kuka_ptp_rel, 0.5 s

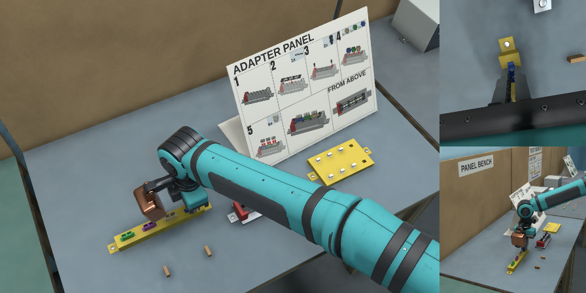R joints -29 4 109 0 68 -68, 596 293 38, 0 0 -100, -99 -12 0, 8. Camera 124 390 965, 54 -20 -82, -34 -94 0

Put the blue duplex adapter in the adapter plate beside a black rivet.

PTP_REL {A1 3.20, A2 -4.21, A3 -0.01, A4 0.01, A5 4.22, A6 -3.19}
GRIP(0.0)
